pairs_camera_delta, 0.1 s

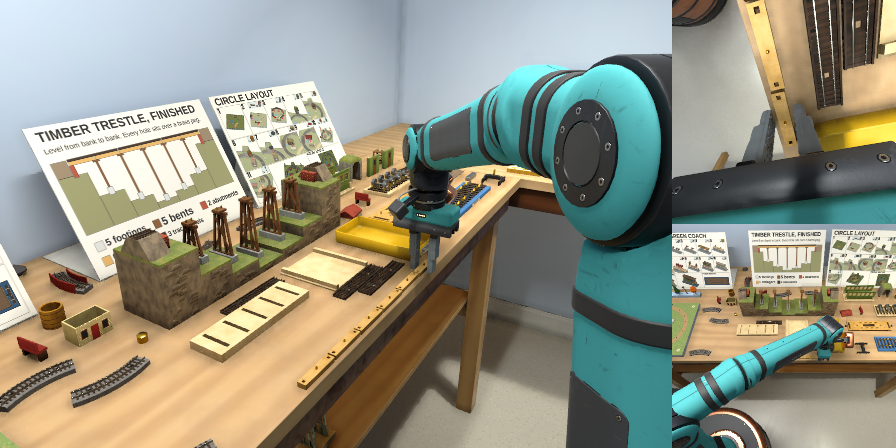R 165 76 951, 1 93 38, -84 -20 50, 23. Base. Camera 445, -1 -92 -38

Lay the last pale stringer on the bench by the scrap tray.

position x=+0 y=-1 z=-1 rotation rx=+0.0 ry=+0.0 rz=-0.1 grip=+5 | base forward=+0 left=+0 turn_left=+0.0
